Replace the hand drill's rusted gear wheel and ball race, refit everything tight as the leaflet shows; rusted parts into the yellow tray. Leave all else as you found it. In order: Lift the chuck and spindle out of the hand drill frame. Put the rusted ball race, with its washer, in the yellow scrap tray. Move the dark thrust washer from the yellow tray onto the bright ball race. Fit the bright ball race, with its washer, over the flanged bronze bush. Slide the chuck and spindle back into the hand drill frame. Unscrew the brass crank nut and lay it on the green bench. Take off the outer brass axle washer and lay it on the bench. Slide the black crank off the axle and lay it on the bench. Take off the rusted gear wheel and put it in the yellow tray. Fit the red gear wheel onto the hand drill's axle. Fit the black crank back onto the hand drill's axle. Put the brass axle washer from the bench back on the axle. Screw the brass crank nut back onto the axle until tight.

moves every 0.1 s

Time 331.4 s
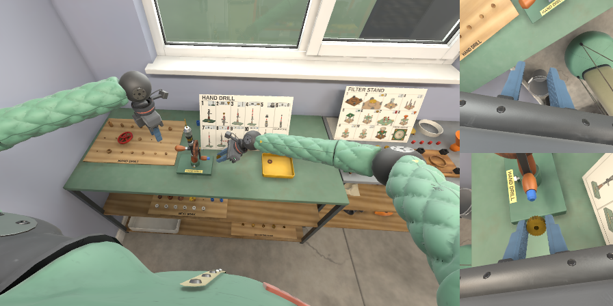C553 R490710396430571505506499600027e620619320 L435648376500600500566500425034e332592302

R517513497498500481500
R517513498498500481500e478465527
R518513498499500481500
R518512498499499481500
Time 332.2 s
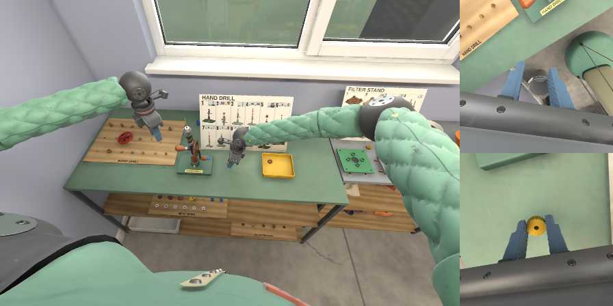C553 R505722395477597502505500600027e604592338 L435648376500600500566500425034e332592302

R513509498499499481500
R509508498499500484500e467504507
R506508498499500487500e475516501
R504510498500500492500e483521498
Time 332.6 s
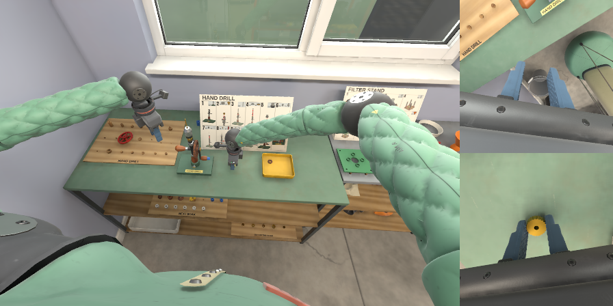C553 R508727395499600500505500600027e593591341 L435648376500600500566500425034e333592302

R502511498500500497500
hold
R500502498
hold
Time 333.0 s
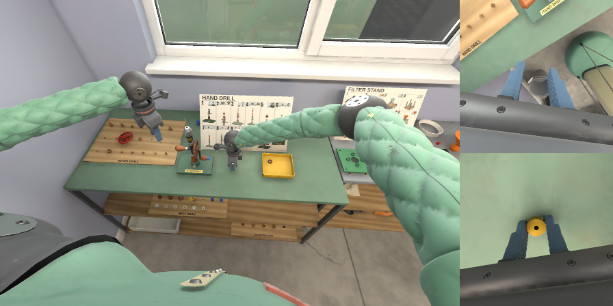C553 R509728395500600500505500600027e591593341 L435648376500600500566500425034e332592303

hold
R500499499
hold
hold
hold
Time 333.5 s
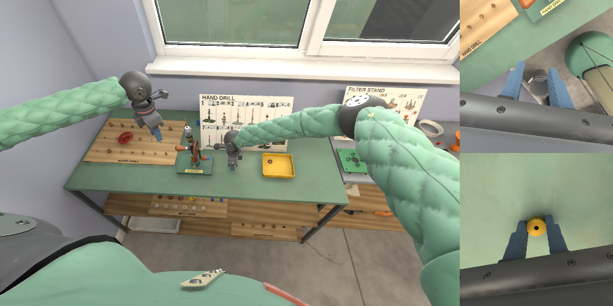C553 R509728395500600500505500600027e592593341 L435648376500600500566500425034e332592302

R501498498
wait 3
R500498499
R500498499500500500510
hold
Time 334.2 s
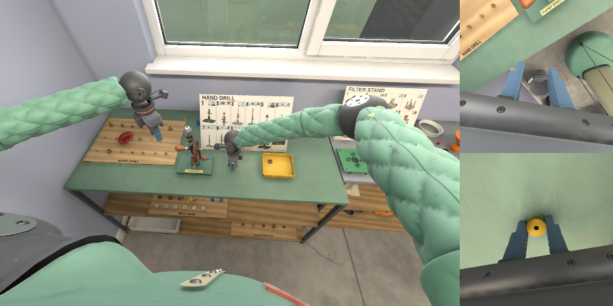C553 R509728395500600500505500600027e592593341 L435648376500600500566500425034e332592302

hold
hold
hold
hold
R501494498
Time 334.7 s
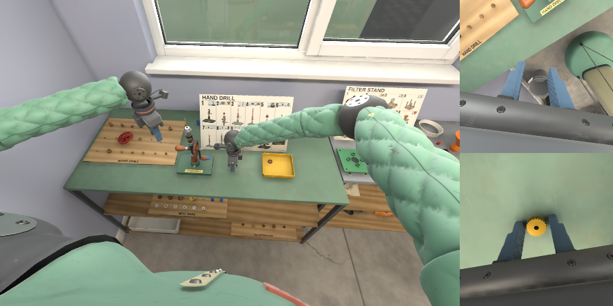C553 R509728395500600500505500600037e592593341 L435648376500600500566500425034e332592302

R500487498
R499484499501500505492
R496487499501500512500
R495491499501500517500
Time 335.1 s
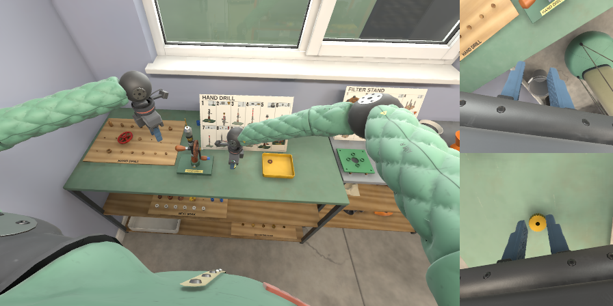C553 R507723395489599500505500600029e598591340 L435648376500600500566500425034e333592302

R492492499501500520500
R490491499501500520500
R488491499501500520500
R487489500502500520500
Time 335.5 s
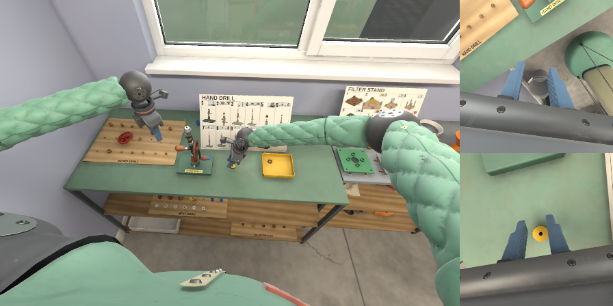C553 R502720395462592502505500600029e610599334 L435648376500600500566500425034e332592302

R487488499502500520500
R487487499501500520500
R487486500501500520500
R486485500501500520500
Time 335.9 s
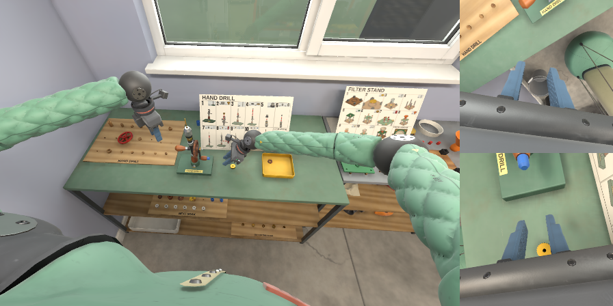C553 R497715396437578503505500600029e619612324 L435648376500600500566500425034e332592302

R486484499501500520500
R485484499501500520500
R486484500502500520500
R485483499502500520500
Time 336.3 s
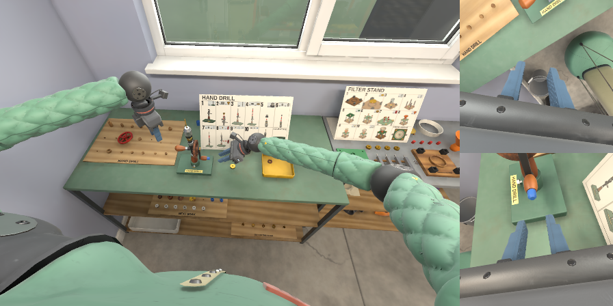C553 R490709396418557504504500600029e621629313 L435648376500600500566500425034e332592302

R485482499501500520500
R485481499501500520500
R485481499501500520500
R485480499501500520500
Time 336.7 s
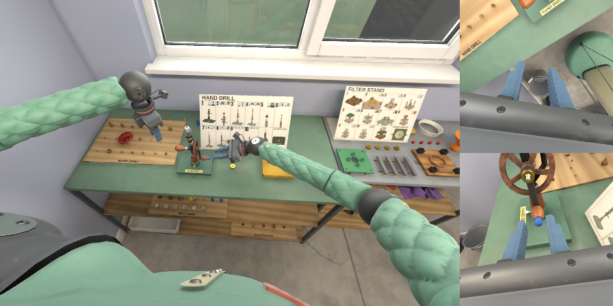C553 R484701396405532504504500600029e616645302 L435648376500600500566500425034e332592303

R485480499501501520500
R484480499501501520500
R485480499501500520500
R489483499501500516500
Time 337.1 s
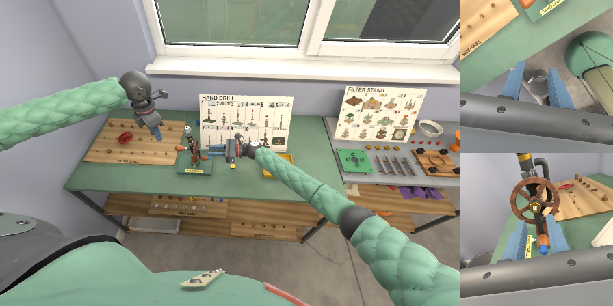C553 R478694397400504504504500600029e604658293 L435648376500600500566500425034e332592303

R495491499501500508500
hold
hold
hold
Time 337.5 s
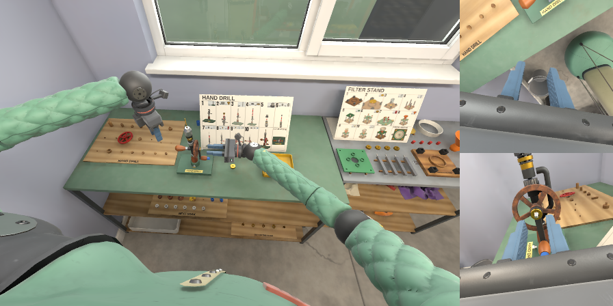C553 R477693397400500505505500600029e601660292 L435648376500600500566500425034e332592303

R490498499
R479498499e480498511
R477498499e479498512
R485498500
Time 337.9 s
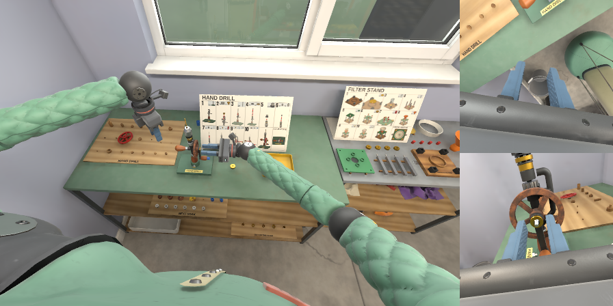C553 R470692397400500504504500600029e597660294 L435648376500600500566500425034e332592303

R494499499
hold
R502498498500500500490
hold
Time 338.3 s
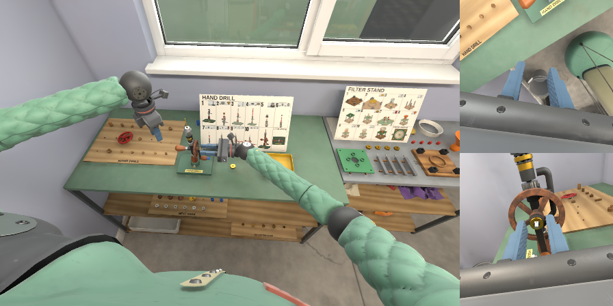C553 R469692397400500505505500600029e596660294 L435648376500600500566500425034e332593303

R500498499
hold
hold
R499498499
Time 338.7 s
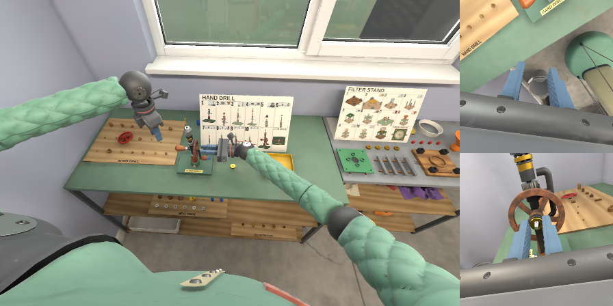C553 R469692397400500505505500600019e596660294 L435648376500600500566500425034e332592303

R498498499
hold
R498498499500500500495
hold
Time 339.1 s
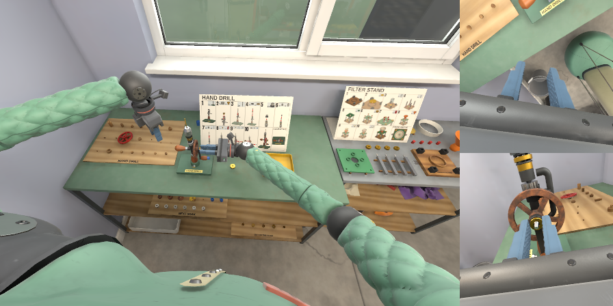C553 R469692397400500504504500600016e596660294 L435648376500600500566500425034e332592303

hold
hold
R499498500
R501498499
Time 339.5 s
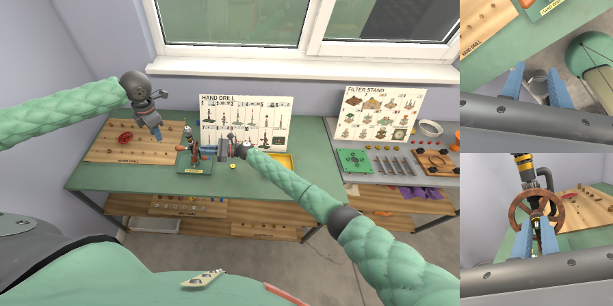C553 R469692397400500504504500600013e596660295 L435648376500600500566500425034e332592303

R502498499
R503498499
hold
hold
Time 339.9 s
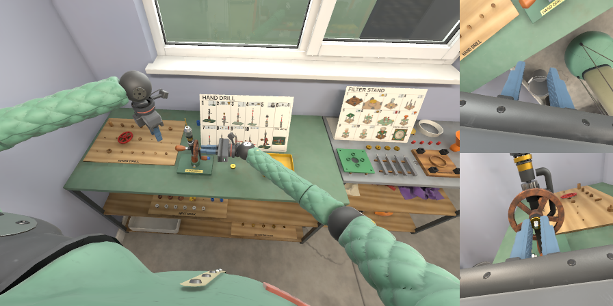C553 R470692397400500505505500600013e596660294 L435648376500600500566500425034e332592303

hold
R499499498
R497499498
hold
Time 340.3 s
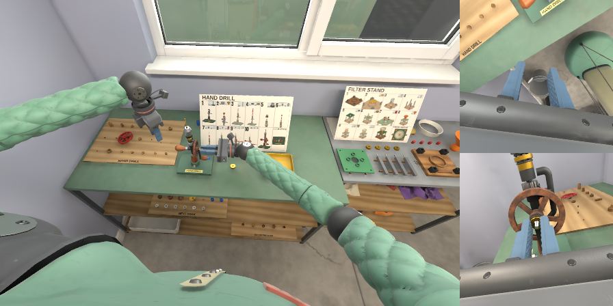C553 R469693397400500505505500600013e596660294 L435648376500600500566500425034e332592303

R499498499
hold
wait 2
R500498499
R501498499500500501509
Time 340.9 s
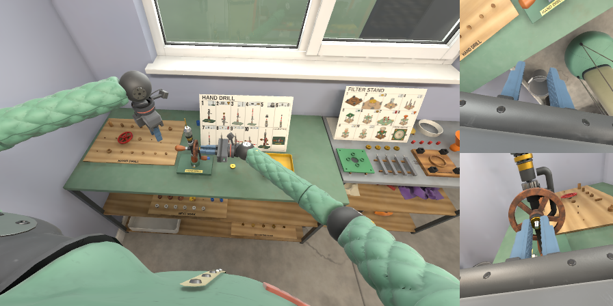C553 R469693397400500504504500600013e596660294 L435648376500600500566500425034e332592303

hold
hold
hold
hold
R500498499
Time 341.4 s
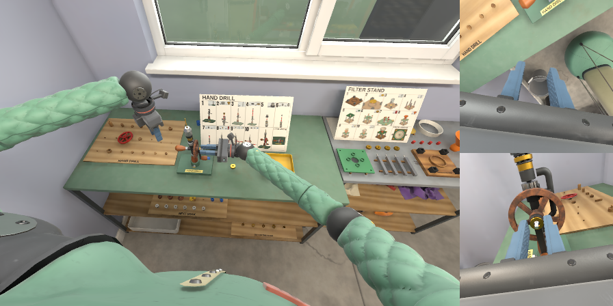C553 R469692397400499504504500600022e596661294 L435648376500600500566500425034e332592303

R499498499
hold
R500499499500500500491
hold
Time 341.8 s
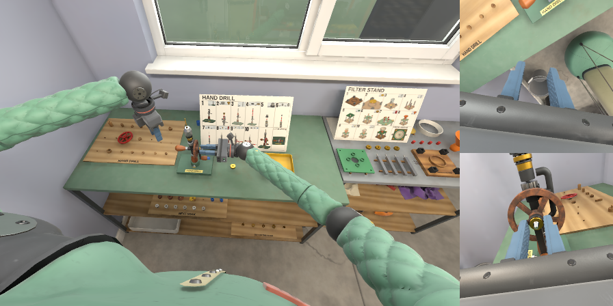C553 R469693397400499504504500600022e595661294 L435648376500600500566500425034e332592303

hold
hold
R501498498
R503498498
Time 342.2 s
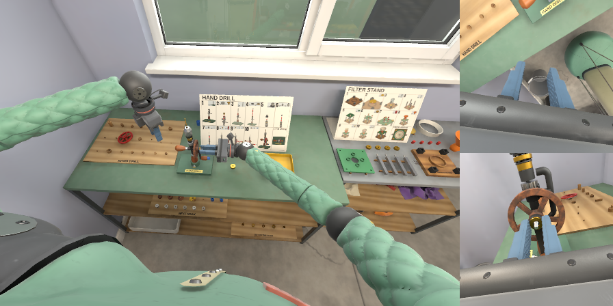C553 R469693397400499504504500600018e595661294 L435648376500600500566500425034e332592303

R504498498
R504498499
hold
hold
hold
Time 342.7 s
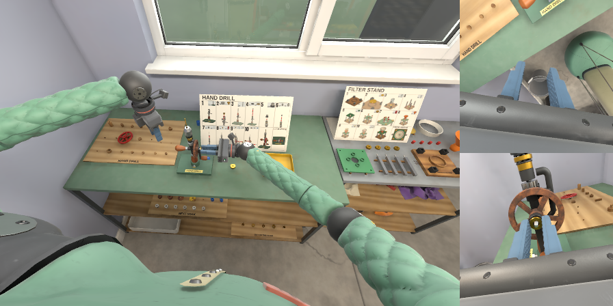C553 R470693397400499504504500600018e596661294 L435648376500600500566500425034e332592303

R510499498500500497500
R520500497500500493500
R522503497500500488500
R516507496499500483500
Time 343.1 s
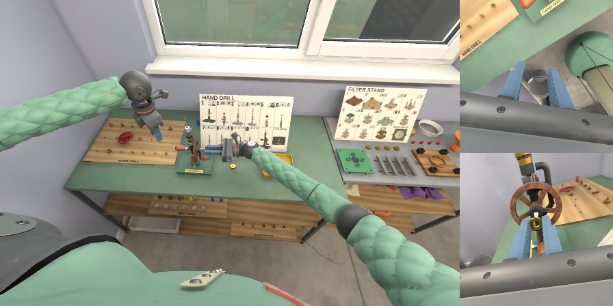C553 R475693397400506505505500600018e604657295 L435648376500600500566500425034e333592303

R513510495499500481500
R513512493499500481500
R513513492499500480500
R514513493499500480500e517458530
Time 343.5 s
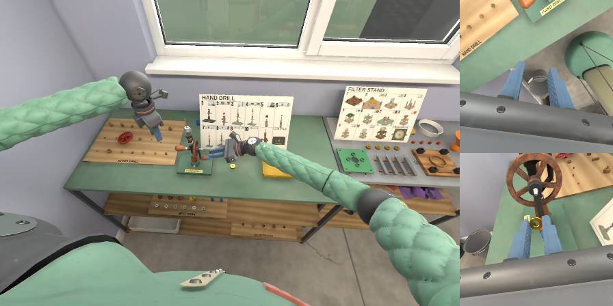C553 R480699394407536505505500600018e616643303 L435648376500600500566500425034e332592303

R516514493499500481500e512457531
R517515492499499481500e507456531
R516515491499499480500e502456532
R517515492499500480500e496454533
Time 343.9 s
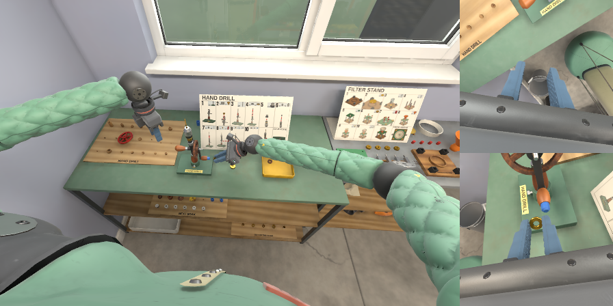C553 R487706391420560504505500600018e622624315 L435648376500600500566500425034e332592303

R516515491499500480500e491456531
R517514491499500480500e485458530
R517514490498500480500
R518513492498500480500
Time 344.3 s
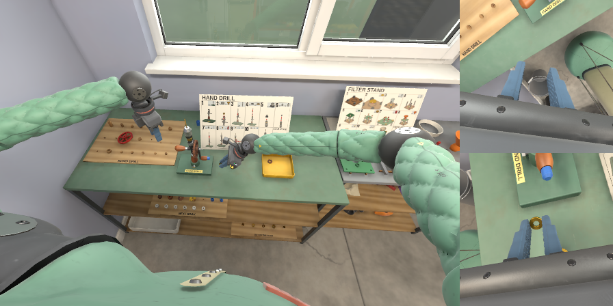C553 R494713388440580503505500600018e620605327 L435648376500600500566500425034e332592302

R516513491499500480500
R517512491499500480500
R516512492499500480500
R515511493499500480500
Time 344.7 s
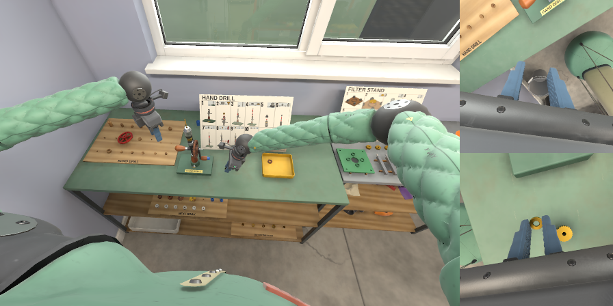C553 R501720385465594502505500600018e610591336 L435648376500600500566500425034e332592302

R514510493499500480500
R513510494499500481500e472505507
R510509495499500483500e474513504
R507510496499500485500e473512504
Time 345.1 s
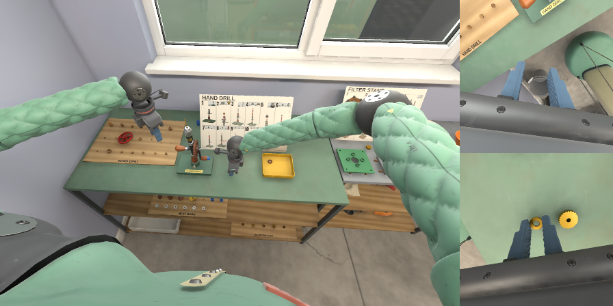C553 R507725383492600501505500600018e600589340 L435648376500600500566500425034e332592302

R503510498e479514502
R501511498500500497500e490520497
R502506498e496517496
R501502498500500500500
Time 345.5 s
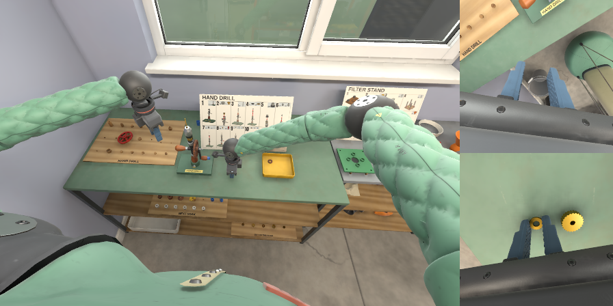C553 R508729383500600500505500600018e596593340 L435648376500600500566500425034e332592302

hold
hold
hold
R500499499500500500511
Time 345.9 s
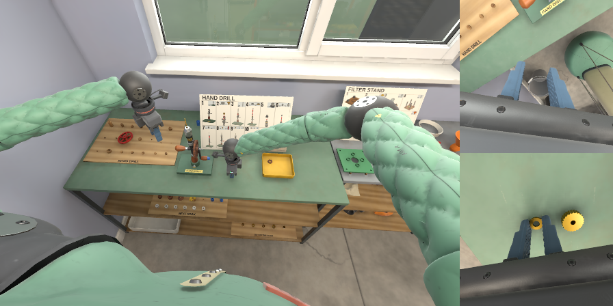C553 R507729383500600500505500600018e596593340 L435648376500600500566500425034e332592303

hold
hold
hold
R500497498
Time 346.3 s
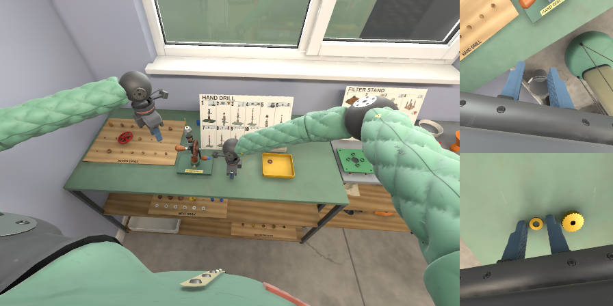C553 R507729383500600500505500600029e596593340 L435648376500600500566500425034e332592302

R500489498
R500482499500500502500
R498483500500500508500
R496490500501499515503
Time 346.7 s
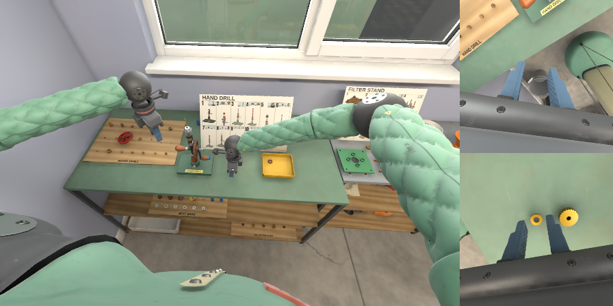C553 R507724383493600500505500600029e600590340 L435648376500600500566500425034e333592302

R494493500501499519500
R493492502501500520500
R491491502501500519500
R489491502502500520500
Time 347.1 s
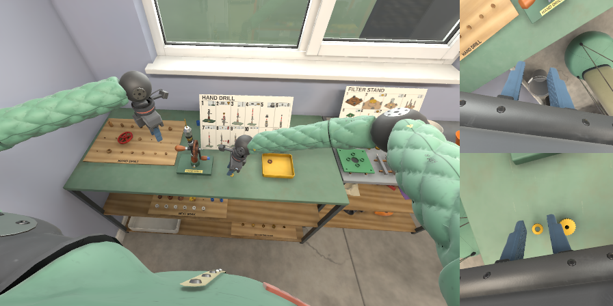C553 R502721384465594501504500600032e613597333 L435648376500600500566500425034e332592302

R488490503502500520500
R488489503501500520500
R487487504501500520500
R488487504501500520500
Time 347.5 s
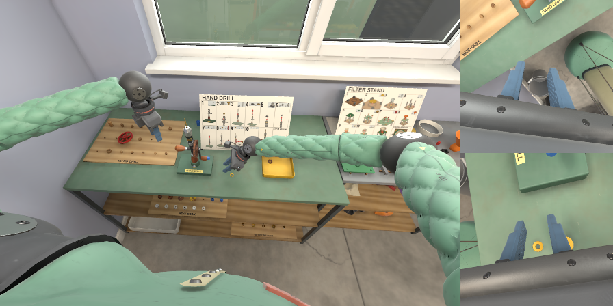C553 R498717386443582502504500600032e622609324 L435648376500600500566500425034e332592302

R487485505501500520500
R487485505501500520500
R486484505501500520500
R486483504501500520500
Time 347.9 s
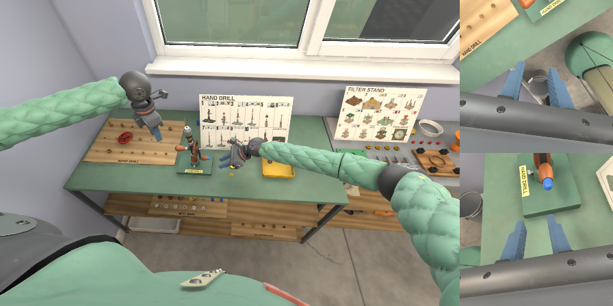C553 R491710389420560503504500600032e625627312 L435648376500600500566500425034e332592302

R485482505501500520500
R485481506501500520500
R484480506501500520500
R485480506502501520500
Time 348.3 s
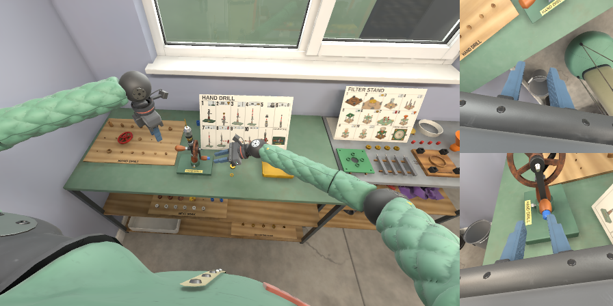C553 R485703392407535503503500600032e619644301 L435648376500600500566500425034e332592303

R485479506501501521500
R485479507501501520500
R485479507501500520500
R485479506501500519500
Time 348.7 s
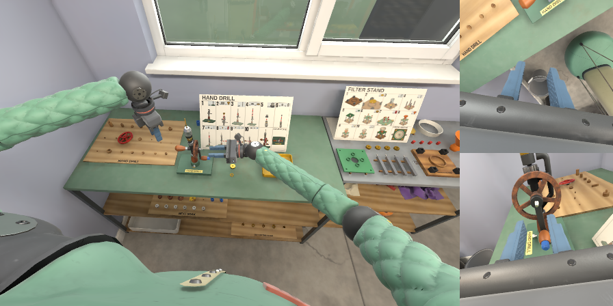C553 R479695396400507504504500600032e606657294 L435648376500600500566500425034e332592303

R491487503501501512500
R497494500
hold
hold
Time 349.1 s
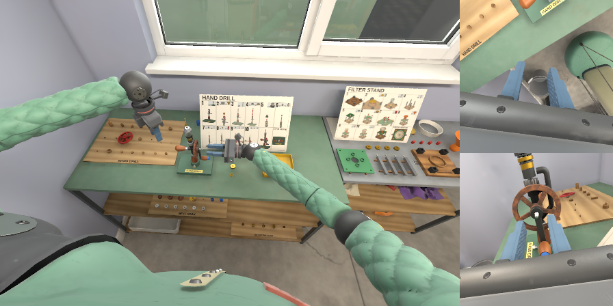C553 R477693397400500505505500600032e601661291 L435648376500600500566500425034e332593303

R487498500
R473497501
R471497500500499500500
R482498500e483496512
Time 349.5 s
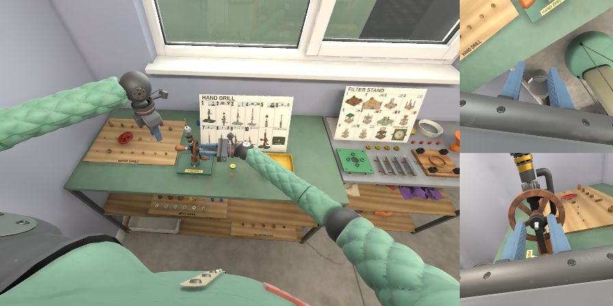C553 R468692397400500504504500600032e595661294 L435648376500600500566500425034e332592303

R493498499
hold
R501498498
R501498499500500500468
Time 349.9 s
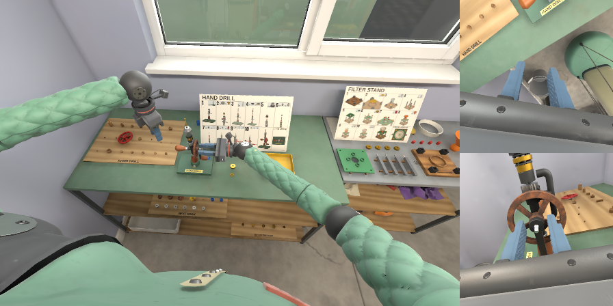C553 R467692397400500504504500600032e594660295 L435648376500600500566500425034e332593303

hold
R500499499
hold
R501499499
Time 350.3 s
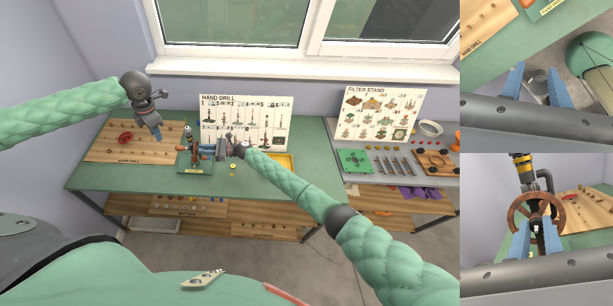C553 R467692397400500504504500600020e594660295 L435648376500600500566500425034e332592303

R507499498
R515499498500500499500
R520500498500500496500
R521502497500500492500
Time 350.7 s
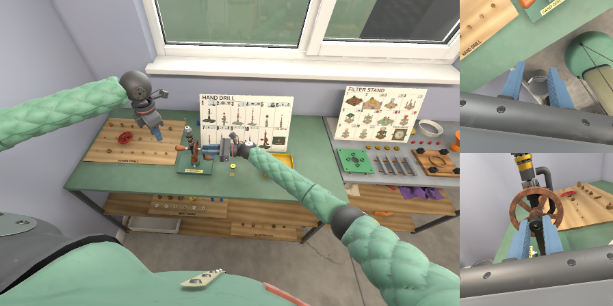C553 R473692397400503504504500600020e599659294 L435648376500600500566500425034e333593303

R518504495500500487500
R515506493499500483500
R512508491499500481500
R512510490499500481500
